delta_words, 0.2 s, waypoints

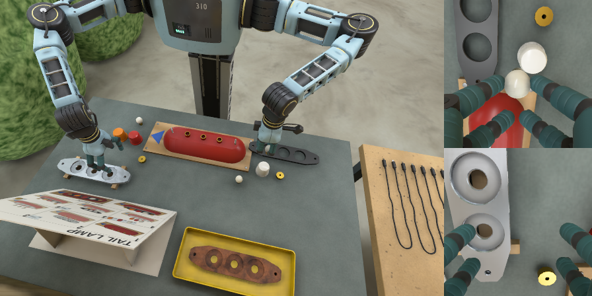R -387 680 382, 1 100 1, 22 -1 98, 76, tips 18 -46 131, 19 46 131, -19 46 131, -19 -46 131. L 149 619 392, 0 100 0, -15 0 -99, 21, tips 19 18 132, 19 -19 132, -19 -11 130, -19 9 130. Base. Camera 1570, 1 85 53, 100 -1 0

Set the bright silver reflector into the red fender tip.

R left 54 down 15 near 21 tipaway 0 open 1t500500500m500500500r500500500 L right 0 tipaway 0 close 15t500497499i500507498m500500500r500500500 B500500500
